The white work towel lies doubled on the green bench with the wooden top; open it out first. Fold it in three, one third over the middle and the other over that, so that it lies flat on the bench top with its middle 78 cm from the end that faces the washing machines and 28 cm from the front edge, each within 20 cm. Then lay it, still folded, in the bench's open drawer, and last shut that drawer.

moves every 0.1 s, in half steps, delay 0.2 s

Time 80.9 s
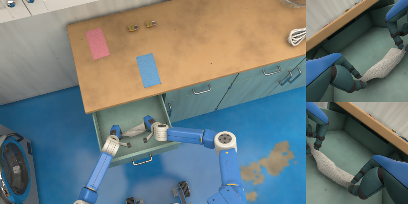C570 R492900355484598494464500593001t515528624i518544623m507544568e584822313 L455900344517598504522500402001t516467626i518447626m506455563e423845240

R506518484 L508516482
R504510488 L506510488
R502502494
hold
R502498498
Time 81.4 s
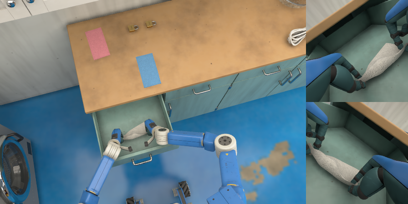C570 R493905352484598494464500593001t515528624i518544623m507544568e585825311 L456905341517598504522500403001t516467626i518447626m506455563e424847236

hold
hold
hold
L498498500
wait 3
Ri500499500
Rt500499500i499506502m500500502 L500498498t500494498i500505498m500500503
Rt500495500i498519503m500500505 Lt499510499i498485500m500501506
Rt500493500i498527502m500500506 Lt499520499i498474500m500503509
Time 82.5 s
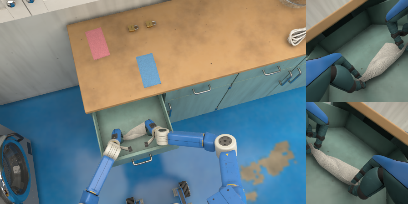C570 R493905352484598494464500593001t515528624i518544623m507544568e585825311 L456905341517598504522500403001t516467626i518447626m506455563e424847237

Rt500493500i498523500 Lt499522499i498476499m500501508
Lt500515499i499482498
Lt500506500i500492499m500499503
Lt500501500i500497500
hold
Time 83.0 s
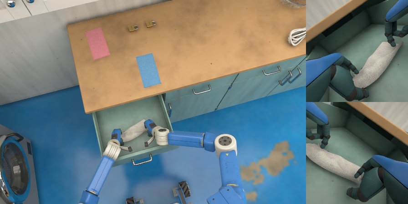C570 R493905352484598494464500593022t515521624i515572625m507544574e585825311 L456905341517598504522500403034t515488624i515421625m506457573e424847236

hold
hold
hold
hold
R502498496
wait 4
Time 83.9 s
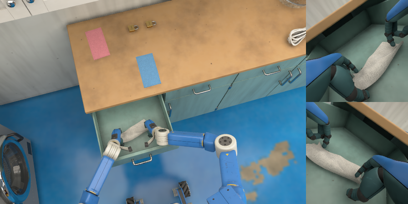C570 R493905351484598494464500593024t515520624i515573625m507544574e585826311 L456905341517598504522500403037t515489624i515418625m506457574e424847236

R502496496
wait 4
R500498496
R502496496
R502490496 L500488498
R502478500 L500478498e490490506
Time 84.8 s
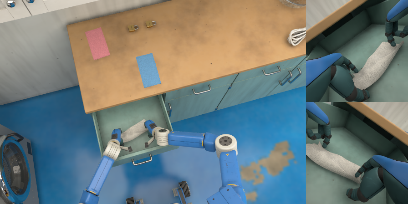C570 R493905351484598494464500593024t515520624i515573625m507544574e585826311 L456905341517598504522500403037t515489624i515418625m506457574e424847236

R500462500 L500460498
R500448500 L502450500
R500446498 L502446498
R500452498e506472514 L502454498
R502470498 L502470498
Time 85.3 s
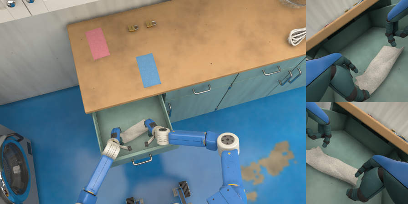C570 R493898351484598494464500593024t515520624i515573625m507544574e587823312 L456898341517598504522500403037t515489624i515418625m506457574e421845237

L500484500
hold
hold
L500498498
R492500498500496500500t500504500i500495500 L498498496
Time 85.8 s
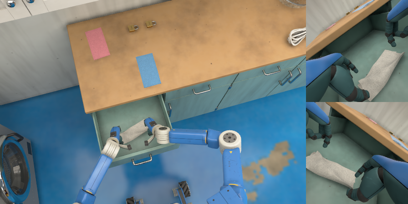C570 R493893351484598494464500593024t515520624i515573625m507544574e588819314 L456894341517598504522500403037t515489624i515418625m506457574e420844237

R474504498502490500500 L492496494
R458506499502486500500t500504500i500495500 L486494492
R450506499502482500500t500503501i500497500 L480492492
R450508499500480500500t500503501 L478492490
R452510499502480500500t500501500i500497500 L478490490
R462512499502486502500t500508498i501491498m500500498 L480492490
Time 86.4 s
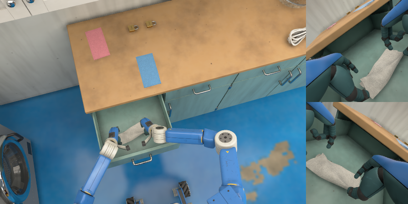C570 R487895351484599493457500590017t515524624i515568625m507544574e583820314 L453893340517598504522500403037t515489624i515418625m506457574e418843236

R474512500502492502500t500501500i500499500m499500500 L480492490
R488516500500496500500i500502500 L478492488
R498518498 L478492488
R500518498 L480492490
R502520498 L480492490
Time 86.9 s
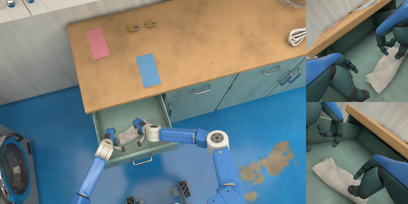C570 R478899351485599492448499585011t515528624i516564625m506544574e575821314 L448892338517598504522500403037t515489624i515418625m506457574e415842233

R502518500 L482490492
R502520498e490504496 L486492492
R502514498e490502498 L490494496
L494496496
R502500500
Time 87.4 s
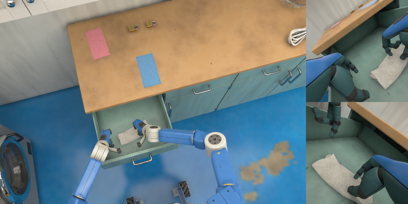C570 R478904351485599492447499585013t515527625i516566625m506544574e573824313 L443891336517598504522500402037t515489624i515418625m506457574e413840230

hold
hold
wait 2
R502482498 L512502502t500494500i500510500
R504468498 L522506506
R508456502500502502500 L530510508i500505500
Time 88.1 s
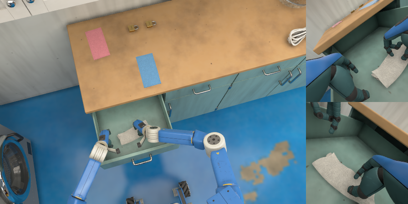C570 R478905351485599492447499585013t515527625i516566625m506544574e572824313 L442890335517598504522500403036t515489624i515418625m506457574e412839230

R514460506500504502500 L530510508t500496500i500503500
R528468512500510500500 L530510506502500502500t500496500
R538478515500514500500 L528510506t500496500
R542486517500516500500 L528510506i500504499m500500499
R536488515500514500500 L524508506t501493499i501509499m500500497
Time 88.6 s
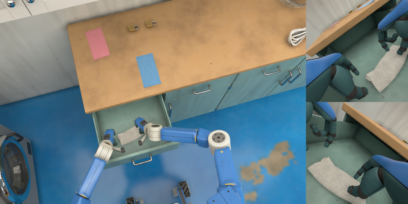C570 R482897353485599493451499587013t515527625i516566625m506544574e577820314 L448893337517598504522501402024t515481624i515427626m506457574e416842232

R524494508 L518504504t500499500i500499500m500499500
L508500502m500500501
hold
R500496500
hold
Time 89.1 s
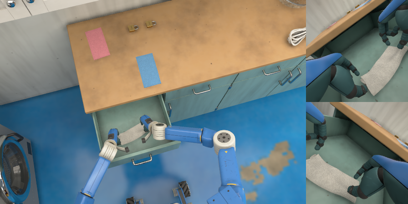C570 R487896355484599494458499591013t515527625i516566625m506544574e582820314 L452895339517598505522501403020t515478624i515428625m506456574e419844234

R504504502500498500500 L506504498500498500500
R510516504500494500500 L516518496500494500500
R512526506500494500500 L520528496500492500500
R510524506e494504498 L516530498500492500500
R504522502 L506524500
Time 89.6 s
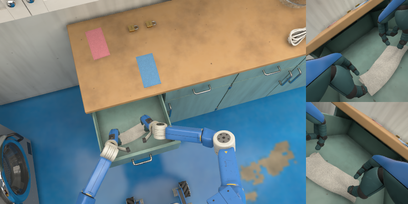C570 R488898356485599493456499590013t515527625i516566625m506544574e582820314 L454898338517598505524501403021t515478624i515427625m506457574e420845234

R502518500 L500520502
R500518498 L496518504
R500518498 L496518504
R502516498 L498514504
hold
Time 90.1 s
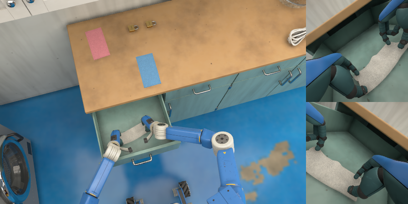C570 R489903357485599493455499589013t515527625i516566625m506544574e581822313 L455904339517598505527501404021t515478624i515427625m506457574e423848234

L500500498
hold
R502498500i500501501 L498498498
Li500501500
R502490500 L498490498e492494504
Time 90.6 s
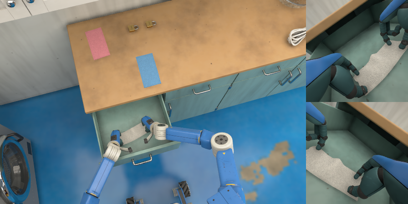C570 R489905357484599493455499589013t515527625i516566625m506544574e580824313 L454906339517598506527501404021t515478624i515427625m506457574e424848234

R504476498i499501500 L498478498e488492502
R506460498 L498462498e486488502
R512448494500504500500 L498450498e484486502
R518440492500510500500 L494442496e480484502
R524436488498512500500 L492436496e478482502
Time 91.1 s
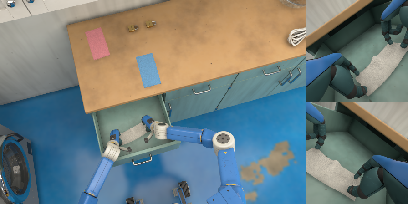C570 R490901357485599493455499589013t515527625i515567626m506544574e582822313 L454901339517598505527501404021t515479624i515428625m506457574e422847235

R524440490498512500500 L492438496e480480502
R522450492498510500500 L494446496
R516468494500508500500 L496464496
R508482496
hold
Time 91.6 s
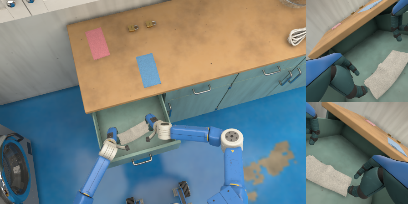C570 R495888355484598494464500593014t515527625i515567626m506544574e590816315 L452888339516598506527501404021t515479624i515428625m506457574e418843235

hold
hold
R500476498t500506500i501494500 L502486498
R500450498 L502472498
R500416498t499506500i500494500e510452516 L500456498
R502398496t500505500i500494500e512440518 L500448498
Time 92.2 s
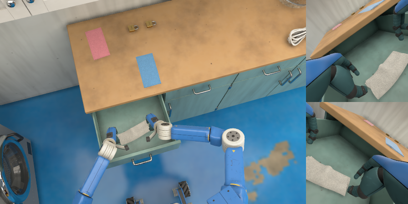C570 R495886355484599494465500594012t515528625i515566626m506544574e591815315 L452887338517598505527501404021t515479624i515428625m506457574e417842235

R502386492t500505500i500494500e514436516 L500436500
R502390478t500505500i501493500e516446510 L500430500
R499412446508502500500t500505500i501493500e510462506 L500426498
R501442412518504498500t500505500 L498426494
R500468388524506498500t500503499 L494428486
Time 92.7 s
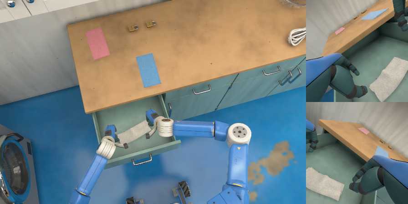C570 R495863353484598495465499594000t515537625i516556626m506544574e594802318 L451875339516598505527501404021t515479624i515428625m506457574e414838237

R500484380526506498500t500507498i501493498 L490436478
R500494376526506498500t500505498i500495498m501500497 L486444470
R500494378524506498500e448536501 L481456462
R500496378524506498500t500504499i500498499m500500497e434534503 L477464456
R498494386524504498500t500504499i500501500m500499500 L475470454
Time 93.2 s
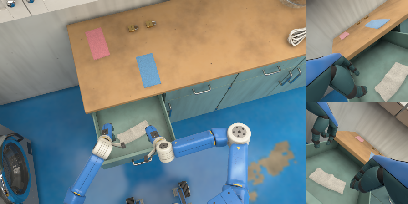C570 R495855330485598513469483593000t515540625i517550625m506544573e592805318 L450859335516598506527501404021t515479624i515428625m506457574e410833237

R499496412518504498500 L482480464
R501498448510502500500t500504499m500500502 L490486478
R504502472506502500500 L496492488500500500500
R504502478504502500500i500502500 L498492490
R502500476506502498500m500500501 L498492490
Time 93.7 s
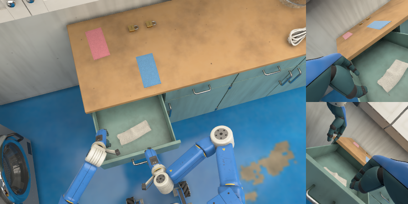C570 R495855307487595529472468590000t515538625i517549625m506543572e578813318 L445853327517598506527501404021t515479624i515428625m506457574e405830230

R502500474 L496492488
R500500474506500500500t500503499m500500501e474506496 L496492488
R490500464502498502500e440452513 L496494488
R489502460502496502500e394368527 L498492490
R502510472508502498500e364330518 L494490486
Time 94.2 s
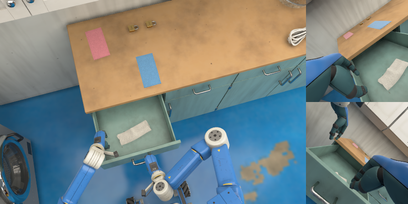C570 R495855302487593533472464589000t515538625i517550625m506544573e573816317 L443852324517598506527501404021t515479624i515428625m506457574e403829227

R508534470514506498500e350372484 L486484472
R504562464518506500500e343436450 L477478458
R496580468516504504500e373498442 L475474450
R492590482514502504500e413538447 L475472448
R492596492512502504500e449562461 L477472450
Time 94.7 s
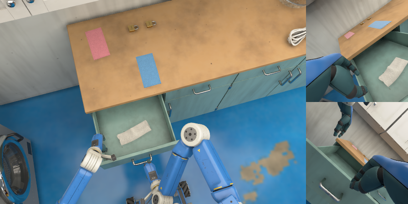C570 R494862294487590541473457586000t515538625i517550625m506544574e542790316 L440850320517598506527501404021t515479624i515428625m506457574e401828222

R494596496510500504500e465574460 L479472454
R494594496510500504500e479582462 L479474456
R492588494510500504500e492584464 L481478460e485472456
R494572494510500504500e502576470 L486482468
R496552496e508556480 L490486478
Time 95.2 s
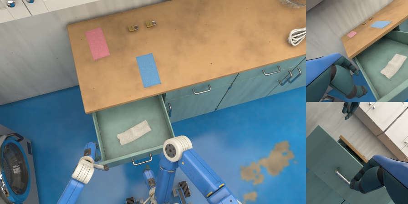C570 R492884292485585551475447581000t515538625i517550625m506544574e528803305 L434844308517598506527501404021t515479624i515428625m506457574e397822210

R500528498e506530490 L496492488
R500508498500500500500e502512496
hold
hold
hold
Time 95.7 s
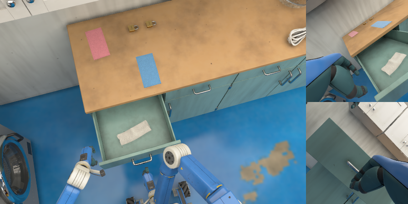C570 R491896292484582555476443579000t515538625i517550625m506544574e528815300 L432842303517598506527501404021t515479624i515428625m506457574e395818205

R502498500
Ri500502500
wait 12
Ri500502500
Rt500502499
hold
Rt500503499
Rt500504499i500501500m500500499
R502496502
R498498514m500500498e514502510
R492498530e526504518
R491498540e536506523
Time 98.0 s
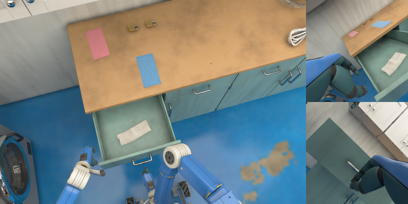C570 R490896292484582555476443579000t515538625i518550625m506544573e528815300 L432842303517598506527501404021t515479624i515428625m506457574e395819205

R489496544i500502500e538504523
R487498552e546506525
R483496564t500503499e552508527
R479498576e558510527
R473496594e558508525
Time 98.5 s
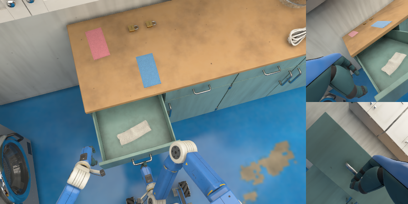C570 R488896301484582555476443579000t515538625i518549625m506544572e536816305 L432842304517598506527501404021t515479624i515428625m506457574e395818205

R471496600e556508521
R471496602e542502517
R471496600t500505498i500506501e522490514
R471496600i500506501e506482510
R471496600i500506501e500480508
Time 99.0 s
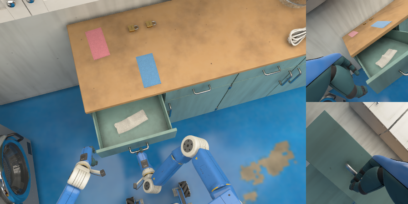C570 R482896320484582555476443579000t514536625i518546624m506544572e549819311 L432842303517598506527501404021t515479624i515428625m506457574e395819205

R469496600t500506498i500506501m500500499e494484504
R469496600i500506501m500500498e490488502
R469496600i500506501m500500497e486492498
R469494598i500506501e484496496
R471494596i500507501e480500492
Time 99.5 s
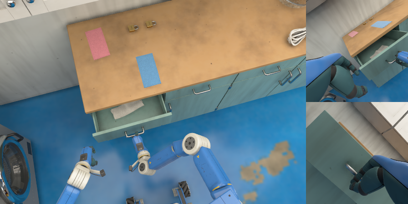C570 R475896343484582555476443579000t514535624i519545624m506544571e549815312 L432842303516598506527501404021t515479624i515428625m506457574e395818205

R473494586t500505498i500507501e480504490
R477494572i500507501e478506488
R483494554i500507501e482506488
R487494542i500507501e484504490
R488494534i500508501e486504490
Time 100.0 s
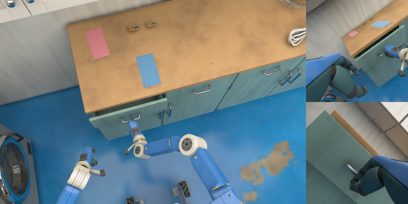C570 R469896363484582555476443579000t514535624i519545624m506544569e546816311 L432842303517598506527501404021t515479624i515428625m506457574e395819205

R490492534
R490492534
R490490532t500504499
R492490522t500503499
R496490512
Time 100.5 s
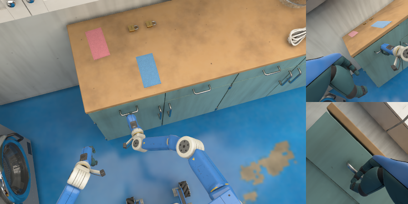C570 R467897371484582555476443579000t514537623i519547623m506544569e543817309 L432842303517598506527501404021t515479624i515428625m506457574e395818205

Ri500508503
hold
hold
Rt500503499i500509503
R500492498t500501499
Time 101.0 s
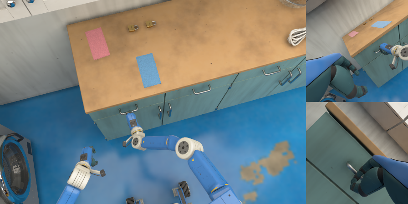C570 R466896372484582555476443579000t513535624i519545622m506544569e542818308 L432842303516598506527501404021t515479624i515428625m506457574e395818205

R508492476t500491500i500521505m500500502
R519488446500500500500t500480501i499531505m500500505e522478522
R535480418498500500500t500479500i498529502m500500505e534466530
R551466405492500498500t501487500i498517499e545454537
R563450411486500496500t501496500i498505499e561438543
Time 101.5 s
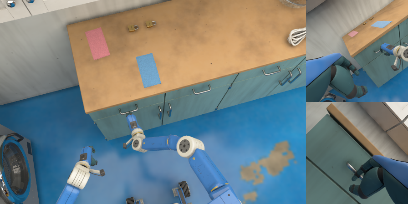C570 R468896368484582555476443578011t513527624i519563627m506544571e544816310 L431842304517598506527501404021t515479624i515428625m506457574e395819205

R569436421482500494500t501501500i498500499e565430543
R571432429482500494500i499498500e567426537
R563438439484500494500t501502500i500498500e552436525
R549450451486500496500i500498500
R532466466t501502501
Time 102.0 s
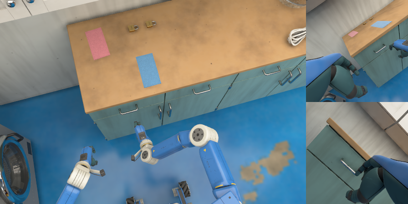C570 R481885349486587547474451583030t514516624i516578626m506544574e558802319 L432842304517598506527501404021t515479624i515428625m506457574e395819205

R516482482496502498500
Rt500501500i499499500
hold
R502498500
Rt500501500i500499500
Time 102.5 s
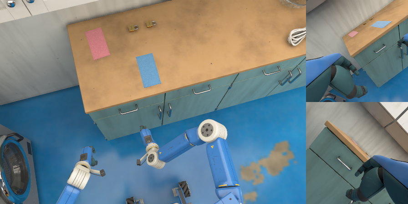C570 R488878341488590541474457587026t515518625i516576626m506544574e564795322 L432842303517598506527501404021t515479624i515428625m506457574e395818205

hold
hold
R504498500
hold
hold
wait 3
